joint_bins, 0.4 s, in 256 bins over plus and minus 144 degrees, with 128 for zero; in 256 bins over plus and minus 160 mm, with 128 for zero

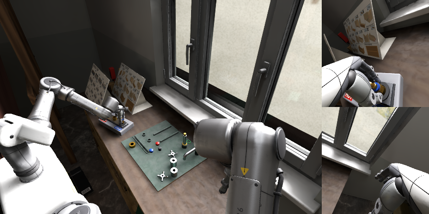R joints 86 109 -46 102 -89 97 -137, 454 -480 1224, 0 1 -100, 88 -48 0, 104, tips 9 -10 133, 25 112 135, 7 113 135, -11 113 131. L joints 83 81 -102 124 50 -78 120, 604 406 866, -1 0 -100, -66 -75 0, 21, tips 15 -28 134, 26 -66 136, 7 -66 135, -11 -44 71. Torso joints 622. Base. Camera 101 -566 1690, 55 61 -57, 71 -70 -5

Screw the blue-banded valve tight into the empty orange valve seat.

128 128 128 128 128 128 128 255 128 128 128 128 128 128 128 128 128 128 128 128 127 136 125 126 123 158 93 8 129 119 126 127 133 126 127 132 126 128 128 125 128 128 128 128
